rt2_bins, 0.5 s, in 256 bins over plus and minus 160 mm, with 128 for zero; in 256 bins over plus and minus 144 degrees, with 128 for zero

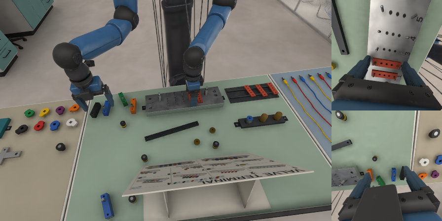R 450 -452 162, 0 0 -100, 0 -100 0, 94. L 402 -58 44, 0 0 -100, -100 8 0, 88. Base. Camera 913 -233 659, -60 5 -80, 19 98 -7

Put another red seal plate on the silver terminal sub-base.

0 128 128 128 128 128 128 0 130 172 148 128 128 129 5 128 128 128
